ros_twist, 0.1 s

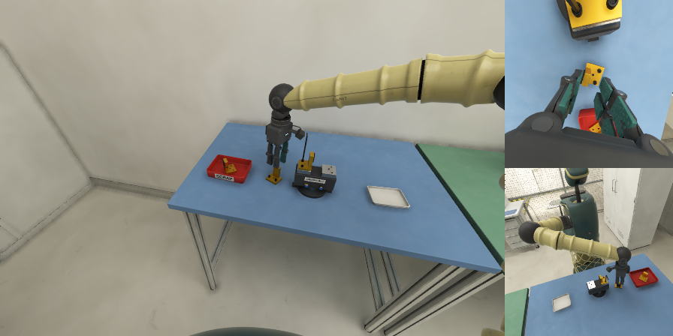R 758 -20 97, 1 1 -100, -82 57 0, 32. Base. Camera 136 8 549, 77 8 -63, 10 -99 0

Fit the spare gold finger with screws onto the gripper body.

twist: {linear: {x: 0.000, y: -0.001, z: -0.015}, angular: {x: 0.00, y: 0.00, z: 0.00}}
gripper: {position: 0.032}
cmd_vel: {linear: {x: 0.000, y: 0.000}, angular: {z: 0.00}}
